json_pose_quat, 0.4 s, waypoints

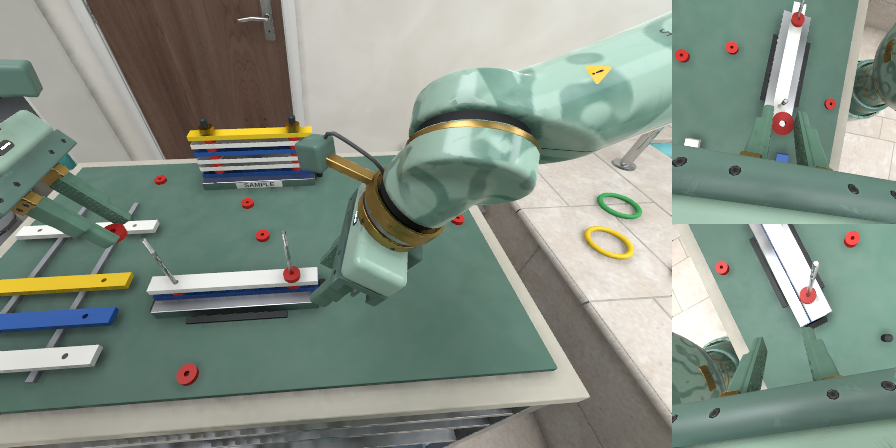R 360 -8 140, 13 45 -88, 97 -25 1, 41. L 418 239 183, 1 -50 -87, -100 0 -1, 24. Base. Head -4 46. Camera 175 -5 425, 69 -5 -73, -7 -100 0
{"right": {"position": [0.360, -0.008, 0.140], "rotation": [0.144, -0.767, -0.594, -0.194], "gripper": 0.041}, "left": {"position": [0.418, 0.239, 0.183], "rotation": [0.179, 0.683, -0.683, 0.186], "gripper": 0.024}, "base": [0.000, 0.000, 0.000], "head": [-0.067, 0.811]}

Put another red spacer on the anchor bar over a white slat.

{"left": {"position": [0.418, 0.212, 0.178], "gripper": 0.018}}
